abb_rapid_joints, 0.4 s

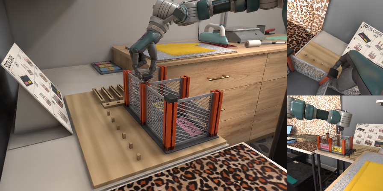R joints 70 48 -70 90 56 -62 54, 662 -179 200, 1 21 -98, 99 -12 -1, 12, tips 15 29 124, 16 66 125, 7 45 62, -10 43 56, -22 42 51. Torso joints 668. Base. Camera 1011 380 401, -48 -79 -39, -85 52 -1
MoveAbsJ [70.0,47.9,-70.5,89.7,56.0,-61.6,54.3], vmax, fine, tool0;
g_MoveTo 11.5;
Set_thumb [14.9,28.8,124.1];
Set_index [16.4,65.7,125.2];
Set_middle [6.7,45.0,62.3];
Set_ring [-9.9,43.2,55.6];
Set_little [-21.8,41.9,51.1];
Set_torso [667.7];
Set_base [0.0,0.0,0.0];

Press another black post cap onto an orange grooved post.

MoveAbsJ [69.7,46.9,-71.3,89.5,52.4,-62.6,56.8], vmax, fine, tool0;
g_MoveTo 0.0;
Set_thumb [17.1,50.8,117.1];
Set_index [19.0,44.1,117.3];
Set_middle [6.8,45.0,62.3];
Set_ring [-10.0,43.5,55.4];
Set_little [-21.2,41.1,51.4];
